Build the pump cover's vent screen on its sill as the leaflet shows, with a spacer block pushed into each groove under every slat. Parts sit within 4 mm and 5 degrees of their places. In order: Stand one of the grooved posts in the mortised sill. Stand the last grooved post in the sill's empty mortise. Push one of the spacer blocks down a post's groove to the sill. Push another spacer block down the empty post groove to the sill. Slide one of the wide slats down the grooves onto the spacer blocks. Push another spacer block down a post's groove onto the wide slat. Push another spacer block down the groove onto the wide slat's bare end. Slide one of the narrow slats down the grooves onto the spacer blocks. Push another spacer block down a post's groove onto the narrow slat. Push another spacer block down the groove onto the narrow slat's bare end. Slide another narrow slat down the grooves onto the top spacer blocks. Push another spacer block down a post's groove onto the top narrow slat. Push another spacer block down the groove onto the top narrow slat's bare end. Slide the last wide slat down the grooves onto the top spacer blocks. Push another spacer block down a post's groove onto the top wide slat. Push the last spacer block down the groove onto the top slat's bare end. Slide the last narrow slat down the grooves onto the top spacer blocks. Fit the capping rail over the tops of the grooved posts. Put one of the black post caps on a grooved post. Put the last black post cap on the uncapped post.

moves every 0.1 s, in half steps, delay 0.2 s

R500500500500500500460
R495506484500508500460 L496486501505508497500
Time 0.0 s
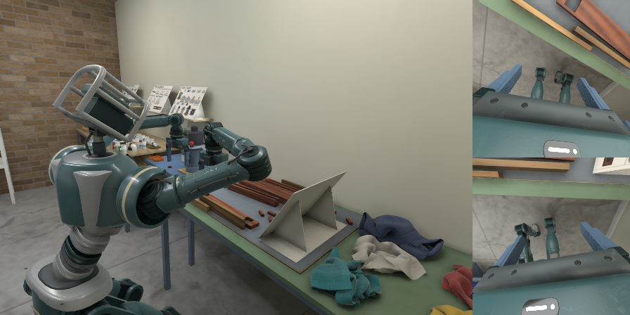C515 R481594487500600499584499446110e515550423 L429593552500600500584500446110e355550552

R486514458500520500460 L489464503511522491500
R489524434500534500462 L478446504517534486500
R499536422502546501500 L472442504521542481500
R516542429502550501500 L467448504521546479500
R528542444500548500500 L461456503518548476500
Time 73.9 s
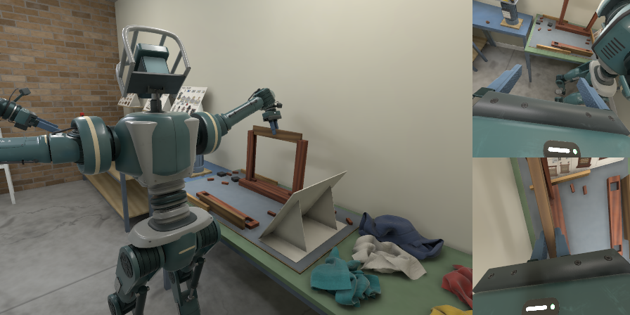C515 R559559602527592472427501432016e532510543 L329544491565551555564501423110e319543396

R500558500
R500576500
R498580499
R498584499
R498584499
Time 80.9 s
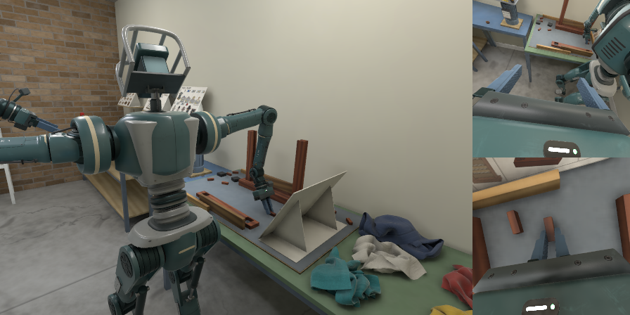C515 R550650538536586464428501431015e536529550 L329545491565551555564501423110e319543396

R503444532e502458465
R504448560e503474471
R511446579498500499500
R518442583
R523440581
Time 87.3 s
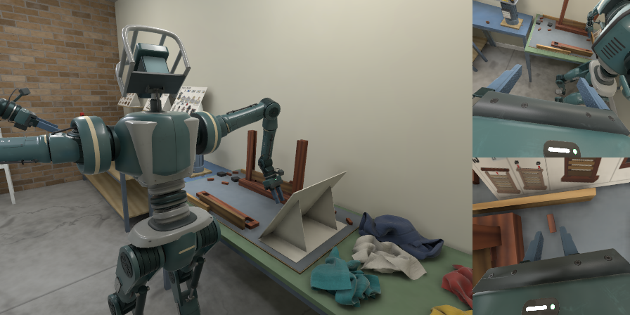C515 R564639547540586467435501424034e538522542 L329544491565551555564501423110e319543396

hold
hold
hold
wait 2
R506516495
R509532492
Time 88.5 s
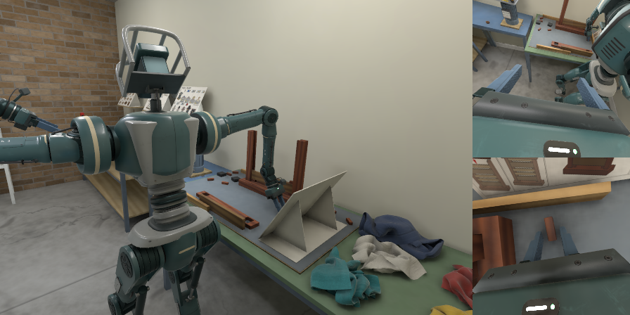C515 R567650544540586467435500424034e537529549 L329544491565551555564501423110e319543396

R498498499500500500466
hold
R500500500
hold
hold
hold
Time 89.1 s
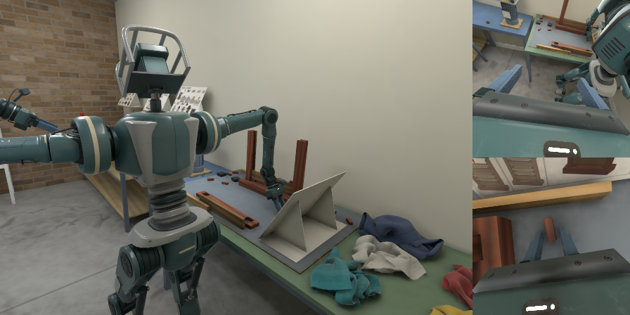C515 R567650544540586467435501424034e537530549 L329544491565551555564501423110e319543396

hold
hold
hold
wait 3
R497474503500502500500e505476476
R493450508500508500500e509460459
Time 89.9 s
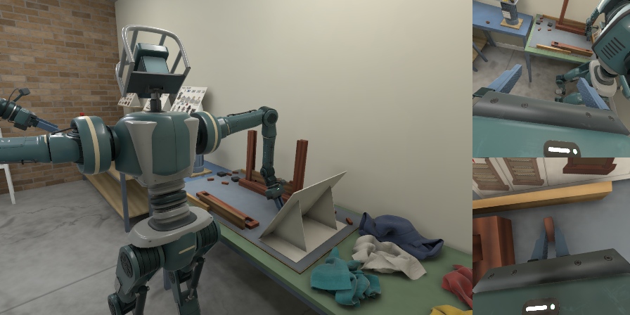C515 R567650544540586467435501424015e537530549 L329544491565551555564501423110e319543396

R479446521500526500500
R462454534500544500500
R455460543499554502500
R457462545499556502500
R457466545500556500500
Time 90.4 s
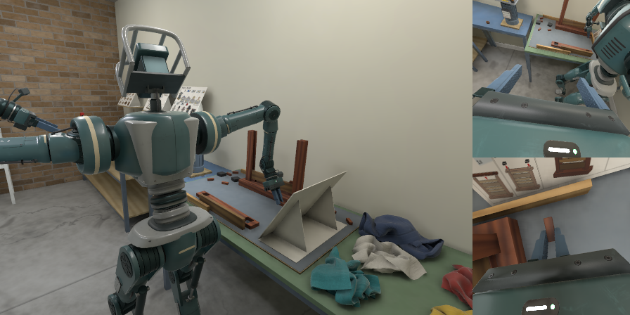C515 R563640547535586462426501433015e538523543 L329544491565551555564501423110e319543396

R459470546500556500500
R463474545500556500500e503514503
R465474546500556500500e503516503
R465474546500556500500
R467474544500556500500
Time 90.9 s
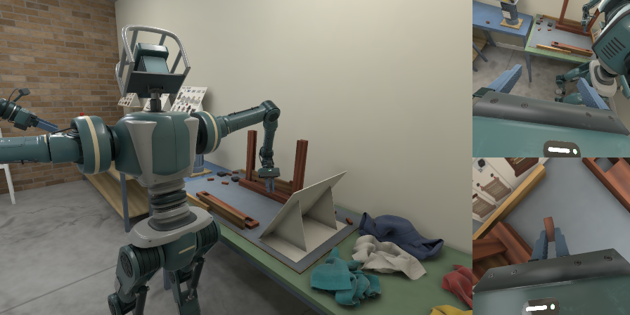C515 R552631559511586450402501480015e538524543 L329545491565551555564501423110e319543396

R471474545500556500500
R473474546500556500500
R473472546500556500500
R475470547500556500500
R480466544500556500500e504502493
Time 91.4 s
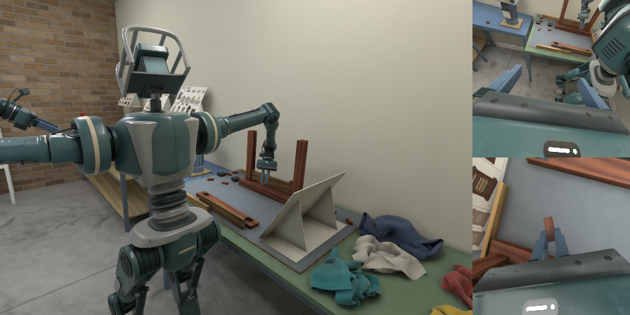C515 R542623573483586453407502537015e538527545 L329544491565551555564501423110e319543396

R484464543500554500500e505500489
R486462544500556500500
R488462545502556501500
R491460543502556501500
R493458542500556500500
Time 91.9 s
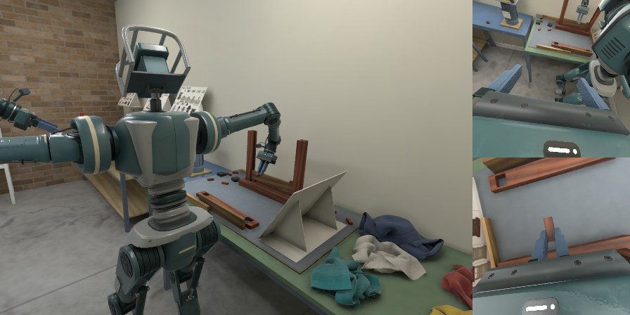C515 R537614585462587468438502579015e539526543 L329544491565551555564501423110e319543396

R498456541500556500500
R500456542500556500500
R502454540502554501500
R503454543502556501500e499480477
R506456548500556500500
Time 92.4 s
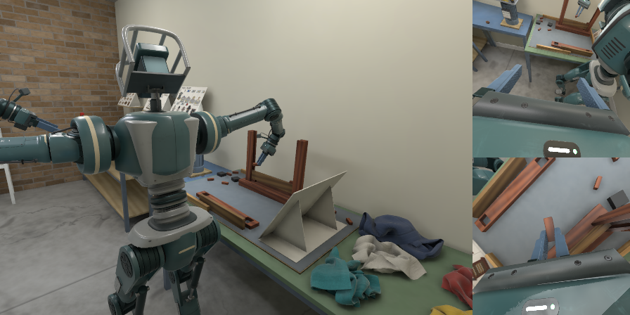C515 R536603597452587492487502599015e539521539 L329544491565551555564501423110e319543396

R509462553499556502500
R513480559502556501500
R514502561502556501500
R514528557500554500500
R515546547500550500500
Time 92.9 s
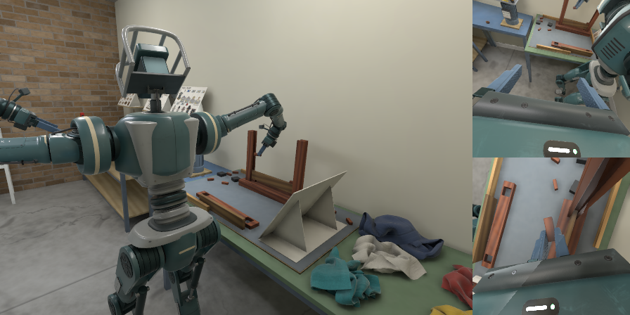C515 R538593610455587518538500592015e537516536 L329544491565551555564501423110e319544396

R511546531500538500500
R509536518501526498500
R504520508501514498500
hold
hold
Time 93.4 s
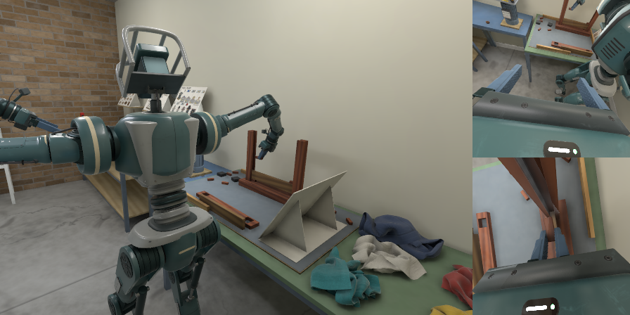C515 R541602621466587535571500570015e536518541 L329544491565551555564501423110e319544396

hold
hold
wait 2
R495520503502510501500
R489540507502520501500
R486552510499524502500
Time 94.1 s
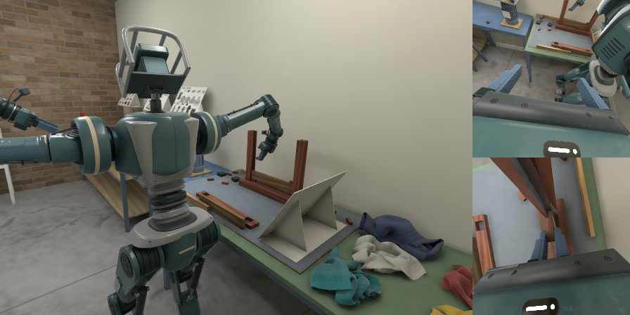C515 R541603622467587536573499568015e536517542 L329544491565551555564501423110e319544396

R487554508497524501500
R487552508500524500500
R487546507500520500500
R487532508500512500500
R486520512
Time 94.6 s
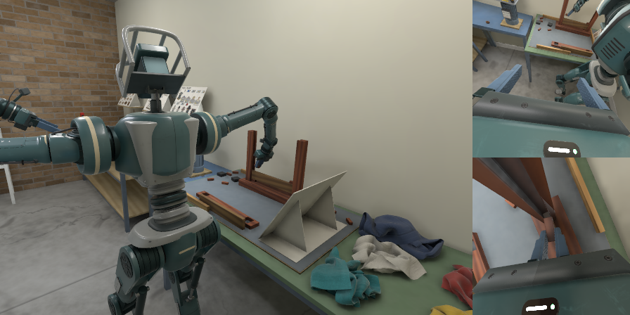C515 R538617624475587543586500551015e536520546 L329544491565551555564501423110e319544396

R489510509
R493504502e503504497
R494502498500496500500
R494502498500490500500
R496502505500478500500
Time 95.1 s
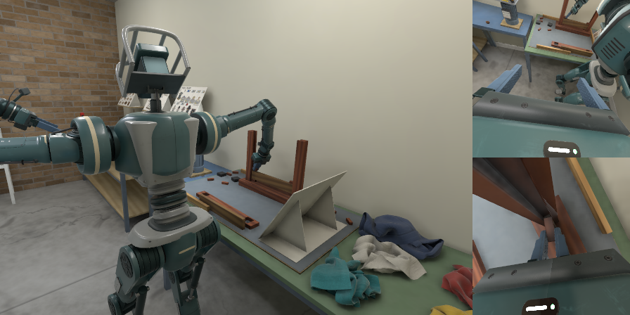C515 R535621626476587544588500548015e535523548 L329544491565551555564501423110e319543396

R496502511500470500500
R500504515500470500500
R500506515500476500500
R501504511500486500500
hold
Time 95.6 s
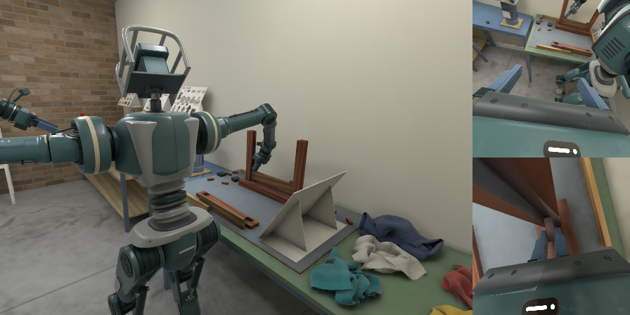C515 R534622628468587538577500564015e536528550 L329544491565551555564501423110e319543396

hold
hold
R500502500
R500506500500500500515
R500506500
hold
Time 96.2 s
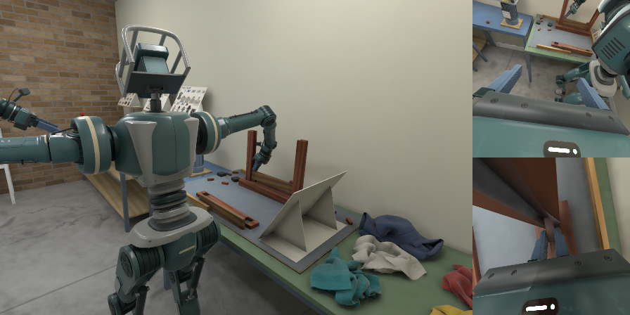C515 R534623629466587536572500569015e536530552 L329544491565551555564501423110e319543396

hold
R503496499
R509478490
R518456483
R526430483
